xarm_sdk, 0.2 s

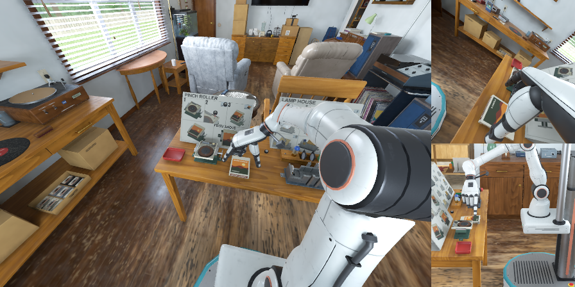R 509 154 93, -8 -1 -100, 0 100 -1, 100, tips 22 -16 175, 22 149 176, 9 62 110, -14 57 93, -31 56 84. Camera 22 174 658, 71 15 -68, 21 -98 0
arm.set_servo_cartesian([509.4, 153.6, 93.0, -179.7, -4.4, -179.8])
arm.set_gripper_position(624)
arm.move_thumb(21.8, -16.0, 175.1)
arm.move_index(21.9, 148.5, 176.2)
arm.move_middle(8.6, 62.0, 110.2)
arm.move_ring(-14.3, 57.2, 93.5)
arm.move_little(-30.7, 56.0, 84.5)

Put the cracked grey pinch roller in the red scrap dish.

arm.set_servo_cartesian([509.3, 153.9, 93.2, -179.7, -4.4, -179.8])
arm.set_gripper_position(602)
arm.move_thumb(21.8, -14.0, 176.1)
arm.move_index(21.9, 140.6, 178.2)
arm.move_middle(8.5, 62.1, 105.2)
arm.move_little(-30.4, 56.0, 84.6)
